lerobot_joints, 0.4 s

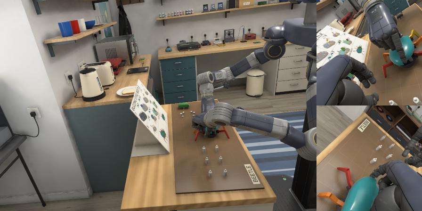R joints 20 59 -69 82 76 -74 -39, 468 34 895, 2 -3 -100, -1 100 -3, 60, tips 15 -4 125, 15 96 126, 6 45 63, -10 43 56, -22 42 51. L joints 54 58 -66 81 95 -74 -56, 530 177 941, 9 -24 -97, -33 91 -26, 16, tips 15 -31 124, 23 -62 125, 6 -62 125, -10 -40 66, -21 -39 60. Torso joints 563. Base. Camera 643 1006 1480, 8 -90 -42, -99 -4 -12
{"right_j1.pos": 19.6, "right_j2.pos": 58.9, "right_j3.pos": -69.4, "right_j4.pos": 81.8, "right_j5.pos": 76.1, "right_j6.pos": -74.3, "right_j7.pos": -38.9, "right_grip.pos": 62, "right_thumb_x.pos": 15.1, "right_thumb_y.pos": -4.2, "right_thumb_z.pos": 125.0, "right_index_x.pos": 15.4, "right_index_y.pos": 96.4, "right_index_z.pos": 125.9, "right_middle_x.pos": 6.0, "right_middle_y.pos": 44.6, "right_middle_z.pos": 62.6, "right_ring_x.pos": -10.4, "right_ring_y.pos": 42.5, "right_ring_z.pos": 55.9, "right_little_x.pos": -21.9, "right_little_y.pos": 41.8, "right_little_z.pos": 51.1, "left_j1.pos": 54.3, "left_j2.pos": 57.7, "left_j3.pos": -65.8, "left_j4.pos": 81.2, "left_j5.pos": 95.2, "left_j6.pos": -73.8, "left_j7.pos": -55.5, "left_grip.pos": 17, "left_thumb_x.pos": 15.2, "left_thumb_y.pos": -31.0, "left_thumb_z.pos": 124.4, "left_index_x.pos": 23.5, "left_index_y.pos": -62.2, "left_index_z.pos": 125.2, "left_middle_x.pos": 6.2, "left_middle_y.pos": -62.1, "left_middle_z.pos": 125.0, "left_ring_x.pos": -9.6, "left_ring_y.pos": -40.5, "left_ring_z.pos": 66.4, "left_little_x.pos": -21.4, "left_little_y.pos": -38.9, "left_little_z.pos": 59.5, "t1.pos": 563.4, "forward.pos": 0.0, "left.pos": 0.0, "turn_left.pos": 0.0}

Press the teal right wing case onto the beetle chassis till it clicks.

{"right_j1.pos": 19.4, "right_j2.pos": 58.6, "right_j3.pos": -69.5, "right_j4.pos": 80.9, "right_j5.pos": 76.1, "right_j6.pos": -74.3, "right_j7.pos": -39.5, "right_grip.pos": 46, "right_thumb_x.pos": 16.9, "right_thumb_y.pos": 29.8, "right_thumb_z.pos": 125.9, "right_index_x.pos": 16.9, "right_index_y.pos": 63.0, "right_index_z.pos": 125.7, "right_middle_x.pos": 6.0, "right_middle_y.pos": 44.6, "right_middle_z.pos": 62.5, "right_ring_x.pos": -10.6, "right_ring_y.pos": 42.8, "right_ring_z.pos": 55.5, "right_little_x.pos": -21.2, "right_little_y.pos": 40.9, "right_little_z.pos": 51.9, "left_j1.pos": 54.3, "left_j2.pos": 57.7, "left_j3.pos": -65.8, "left_j4.pos": 81.2, "left_j5.pos": 95.2, "left_j6.pos": -73.8, "left_j7.pos": -55.6, "left_grip.pos": 17, "left_thumb_x.pos": 15.3, "left_thumb_y.pos": -30.9, "left_thumb_z.pos": 123.8, "left_index_x.pos": 23.5, "left_index_y.pos": -62.1, "left_index_z.pos": 125.2, "left_middle_x.pos": 6.0, "left_middle_y.pos": -62.9, "left_middle_z.pos": 125.6, "left_ring_x.pos": -9.6, "left_ring_y.pos": -40.6, "left_ring_z.pos": 66.4, "left_little_x.pos": -20.7, "left_little_y.pos": -38.6, "left_little_z.pos": 59.7, "t1.pos": 563.4, "forward.pos": 0.0, "left.pos": 0.0, "turn_left.pos": 0.0}
